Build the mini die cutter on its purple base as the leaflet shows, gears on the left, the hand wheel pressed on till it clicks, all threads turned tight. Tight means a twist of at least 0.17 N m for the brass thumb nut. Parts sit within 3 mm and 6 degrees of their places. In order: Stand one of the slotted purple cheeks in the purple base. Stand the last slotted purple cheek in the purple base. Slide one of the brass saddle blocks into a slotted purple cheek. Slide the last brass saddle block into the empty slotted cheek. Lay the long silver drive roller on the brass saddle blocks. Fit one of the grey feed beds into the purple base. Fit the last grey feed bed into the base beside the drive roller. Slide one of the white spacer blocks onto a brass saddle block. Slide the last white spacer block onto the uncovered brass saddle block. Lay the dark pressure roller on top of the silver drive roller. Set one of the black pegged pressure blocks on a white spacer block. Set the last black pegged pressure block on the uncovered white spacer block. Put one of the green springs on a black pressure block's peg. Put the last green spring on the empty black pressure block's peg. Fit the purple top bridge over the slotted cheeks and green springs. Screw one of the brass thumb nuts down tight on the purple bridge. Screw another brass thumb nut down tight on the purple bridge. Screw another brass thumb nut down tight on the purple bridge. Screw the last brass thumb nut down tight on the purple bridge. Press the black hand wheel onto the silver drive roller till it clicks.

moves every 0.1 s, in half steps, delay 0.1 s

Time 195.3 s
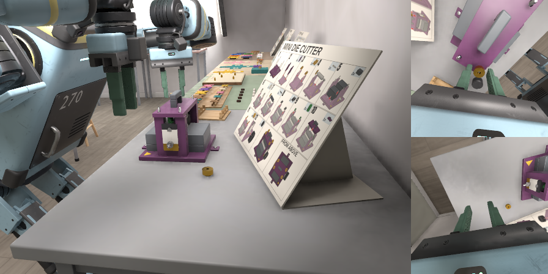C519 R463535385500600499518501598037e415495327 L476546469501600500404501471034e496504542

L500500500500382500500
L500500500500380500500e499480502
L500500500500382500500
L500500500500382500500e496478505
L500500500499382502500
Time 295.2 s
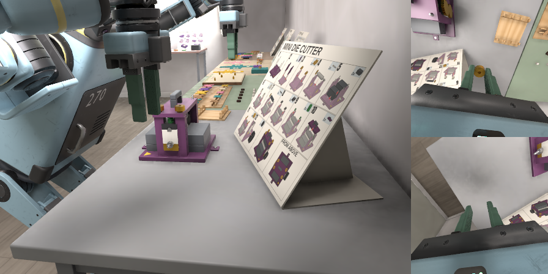C519 R474535373499600500535501593034e416501328 L518523495501600500522500597024e496478568

L421500432499416502500e493450450
L427502424499418502500e499458434
L432502424500422500500e508476432
L435512430499426502500e522504434
L440528436497432500500e532528437
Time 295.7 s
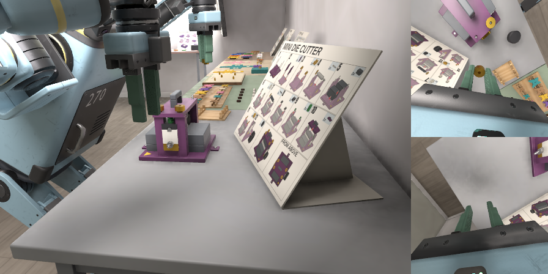C519 R475535373499600500535501593034e416501328 L498524476501600500450500587024e495467555

L457548451497448500500e532538447
L476564472500470500500
L490566487500486500500
L495554496
L500534500
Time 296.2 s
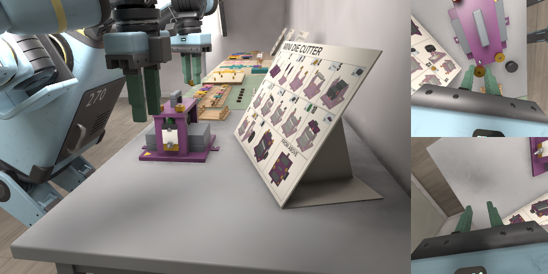C519 R475535373499600500535501593034e416501328 L490538467501600500424500566024e502474543

L502514501
hold
L500500500
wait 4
L498500499
L497504498499500502500
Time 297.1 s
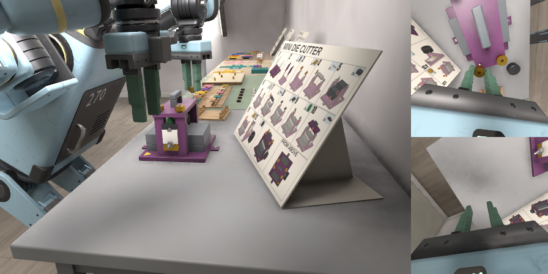C519 R475535373499600500535501593034e416501328 L490541467501600500425500566024e503476542

L497510498
L498516499
L500518500
L500516500
hold
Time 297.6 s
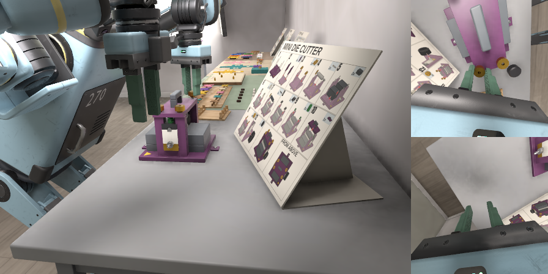C519 R475535373499600500535501593034e416501328 L489545467500600499424500566024e504478542

hold
L500504500500548500500
L500504500500596500500e510524500
L500504500500616500500
L500504500500616500500
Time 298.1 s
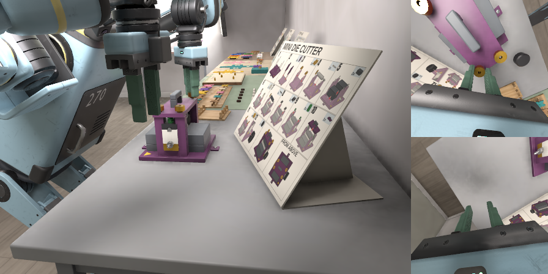C519 R475535373499600500535501593034e416501328 L489545467500600500460500592024e505480542

L500502500500616500500e511530498
L500502500500618500500
L500502500500620500500e508526499
L500502500500616500500
L500502500500616500500
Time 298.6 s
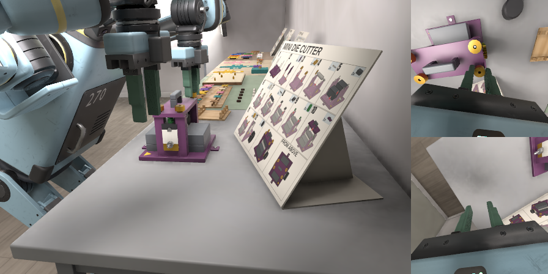C519 R475535373499600500535501594034e416501328 L489545467500600500562500578024e508488541

L500502500500616500500e507526498
L500502500500618500500
L500502500500618500500e505522496
L501502498500618500500
L501502498501616498500
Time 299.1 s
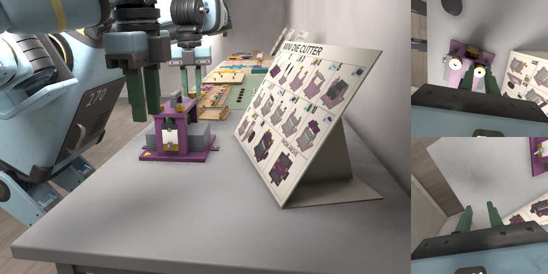C519 R475535373500600500535501593034e416501328 L489545467500600500598500482024e510495541

L501502498501616498500e504516498
L501502498500618500500
L500502500500616500500
L500502500500616500500
L501502498500618500500e502518497
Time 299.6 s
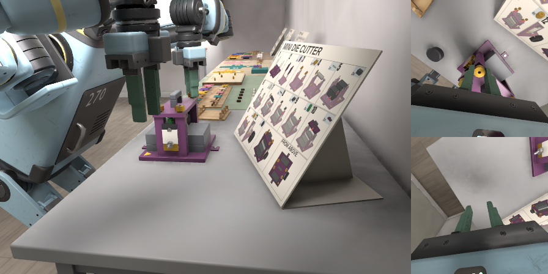C519 R475535373499600500535501593034e416501328 L489545467501600500531500405024e511500540

L501502498500618500500
L501502498500616500500
L500500500500616500500
L500500500500616500500e501514498
L500500500500618500500
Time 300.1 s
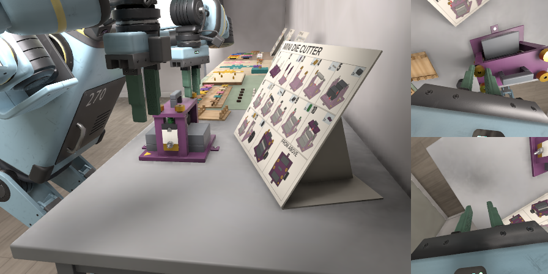C519 R475535373499600500535501593034e416501328 L489545467501600500431500428024e511506539

L501500498500618500500
L503500500500608500500
L503500500500568500500e500502500
hold
hold
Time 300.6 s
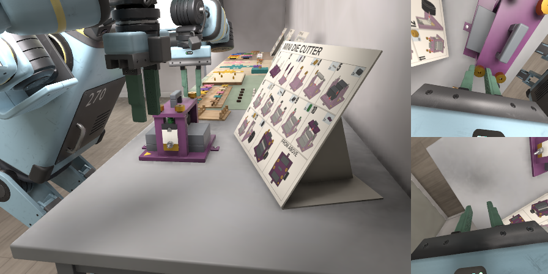C519 R474535373500600500535501593034e416501328 L489545467500600500400500504024e512509538

hold
L500500500500482500511e498474506
L502502501500460500500e497466510
L502502501500426500500
L500500500500398500500e498480503
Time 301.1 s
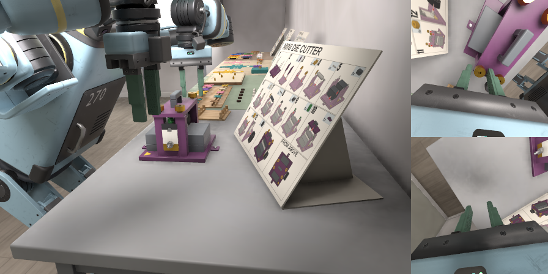C519 R475535373499600500535501593034e416501328 L489545467500600500401500484035e511505539

L498500499500386500500
L500500500500382500500
L500500500500382500500e498478503
L500500500500382500500
L500500500500382500500
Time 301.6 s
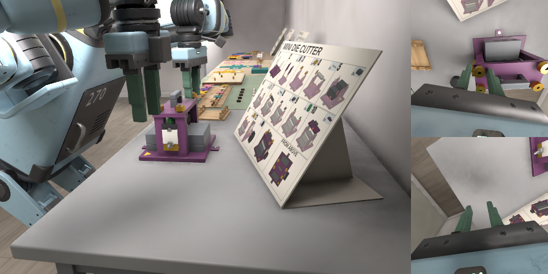C519 R475535373500600500535501593034e416501328 L489545467501600500466500406035e511500540

L500502500500382500500e496480502
L500500500500382500500
L500500500500382500500e494476501
L500500500500386500500
L500500500500390500500
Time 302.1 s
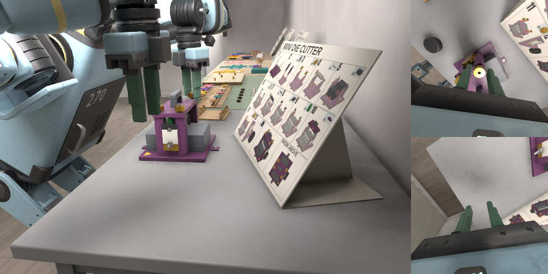C519 R475535373499600500535501593034e416501328 L489546467501600500567500426035e510494541

L500500500500388500500
L500500500500386500500
L500500500500384500500
L500500500500384500500
L500500500500382500500e492472501
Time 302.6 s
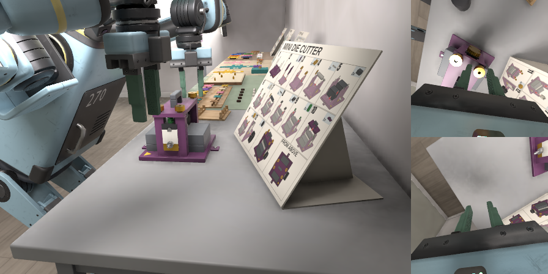C519 R475535373499600500535501593034e416501328 L489546467501600501598499521035e508490541

L500500500500380500500
L498498499498382499500
L498500499498384499500e490472503
L500500500500382500500
L500500500499382502500e487470500
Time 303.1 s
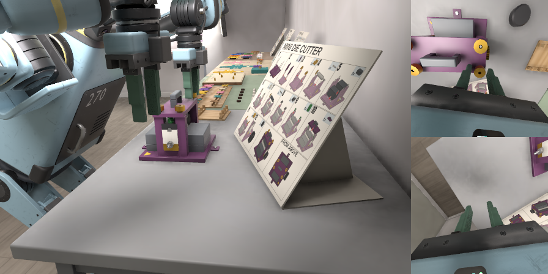C519 R475535373499600500535501593034e416501328 L489546467501600500526500597035e506483541

L500500500499382502500
L500500500500386500500e484466498
L500500500500422500500
L500500500500468500500
hold
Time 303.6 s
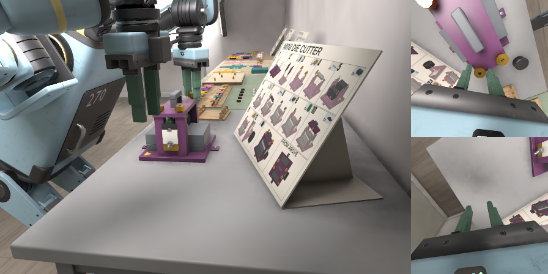C519 R474535373499600500535501593034e416501328 L489546467500600500441500581035e503475541

hold
L500500500500518500478
L500500500500540500500
L500500500500572500500
L500500500500602500500e512524501
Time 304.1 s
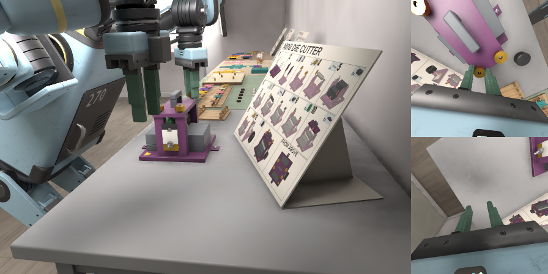C519 R474535373500600500535501593034e416501328 L489546467500600500458500591024e503476541

L501500498500616500500
L501500498500616500500
L501498498500618500500e512530501
L501498498500618500500
L501498498500618500500e509524502
